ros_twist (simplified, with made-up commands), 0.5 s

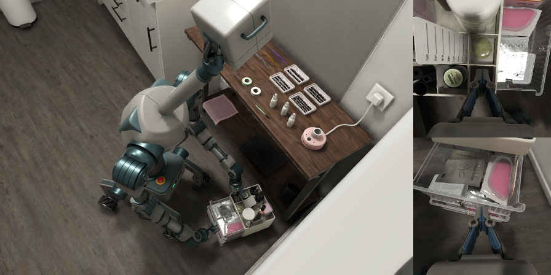R 440 -86 123, 37 61 -70, 86 -51 1, 0. L 479 113 168, 26 -26 -93, -71 -71 0, 0. Base. Camera 535 -558 1772, -20 51 -84, 91 41 3

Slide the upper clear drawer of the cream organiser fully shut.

right_twist: {linear: {x: 0.066, y: 0.063, z: 0.000}, angular: {x: 0.00, y: 0.00, z: 0.00}}
right_gripper: {position: 0.000}
left_twist: {linear: {x: 0.000, y: 0.000, z: 0.000}, angular: {x: 0.00, y: 0.00, z: 0.00}}
left_gripper: {position: 0.000}
cmd_vel: {linear: {x: 0.000, y: 0.000}, angular: {z: 0.000}}
